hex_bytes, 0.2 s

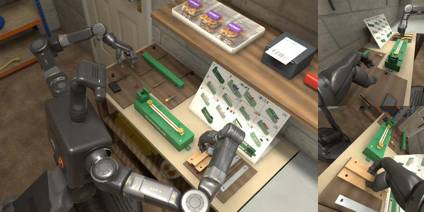R 206 1141 678, 8 99 -10, -65 13 75, 19, tips 15 29 124, 24 63 125, 6 63 125, -10 43 56, -22 42 51. L -163 1052 1129, 16 85 -50, -98 18 -1, 35, tips 15 -22 124, 23 -72 125, 6 -72 125, -10 -40 66, -22 -39 59. Base. Camera 2000, 0 77 63, 100 0 0

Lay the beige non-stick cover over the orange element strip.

8138B07497EC80D95DF4B800800800800800800800800800800800800800800800800800800800800800A2F800800800800800800800800800800800800800800800800800800
